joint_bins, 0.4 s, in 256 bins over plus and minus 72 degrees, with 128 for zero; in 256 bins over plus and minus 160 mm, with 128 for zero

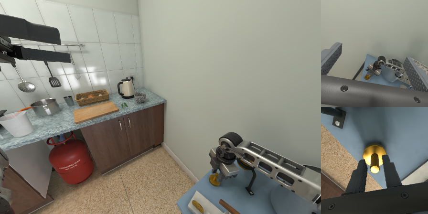R joints 66 21 -83 76 -112 84 111, 490 -85 50, 0 -1 -100, -82 -57 0, 28. L joints 18 67 68 133 -64 89 35, 255 306 560, 82 -54 -17, -48 -83 29, 110. Torso joints 478. Base. Camera 123 37 559, 81 36 -47, 40 -91 0

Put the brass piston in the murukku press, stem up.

131 120 115 133 107 137 147 65 128 128 128 128 128 128 128 255 128 128 128 128
